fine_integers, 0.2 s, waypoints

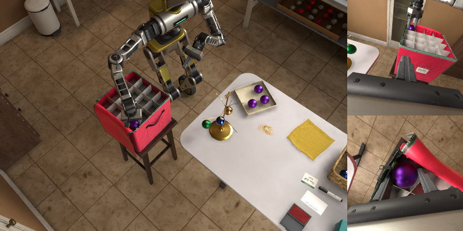R 420 -602 941, 0 0 -100, -56 -83 0, 59. L 338 -154 1025, 25 -92 -31, -97 -26 0, 0. Base. Camera 1274 -931 2569, -40 29 -87, 62 78 -3
41963,-60230,94097,30019,-9247,-8,5858,33776,-15443,102544,16598,-12728,12050,0,0,0,0

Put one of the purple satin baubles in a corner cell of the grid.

41957,-60233,92898,30022,-9252,3,7358,33777,-15441,102544,16596,-12726,12050,0,16,9,2
